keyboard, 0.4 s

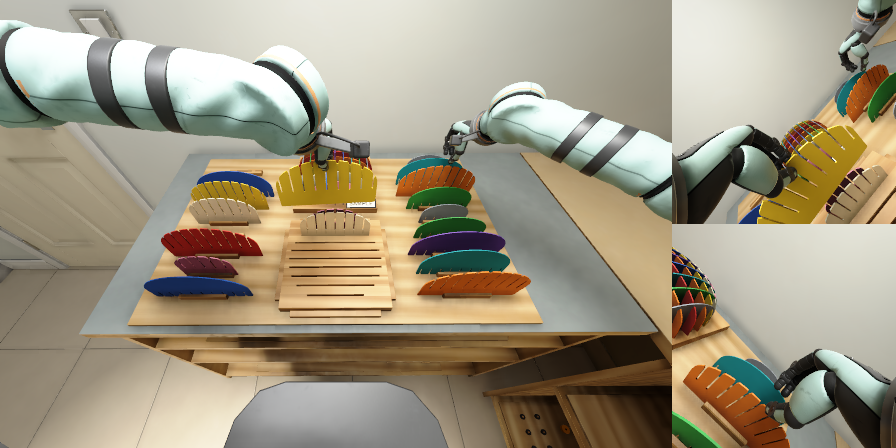R 278 363 504, 0 99 12, 0 -12 99, 16, tips 13 25 104, 18 54 105, 4 54 105. L -21 271 347, 6 99 13, -9 13 -99, 0, tips 15 -37 101, 19 -47 103, 3 -45 101. Base. Head 0 45. Camera 1370, 0 78 62, 100 0 0

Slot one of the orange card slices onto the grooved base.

L> d17 f17 s13
